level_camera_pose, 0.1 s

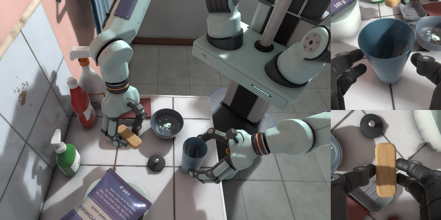R -104 619 370, 6 97 -25, -72 -13 -68, 32, tips 0 -28 176, 15 25 178, -15 27 178. L 112 636 304, -80 59 7, 10 2 100, 84, tips 0 58 177, 15 -49 178, -15 -49 178. Camera 1523, 2 79 61, 100 -3 0
R474655343506597475428487432032t500500500i500500500m500500500 L528659326420559507510502600084t500500500i500500500m500500500

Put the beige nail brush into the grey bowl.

R484651351505597478430488430017t500509497i500494498m500491498 L529658326420559507510502600096t500505500i500493500m500493500
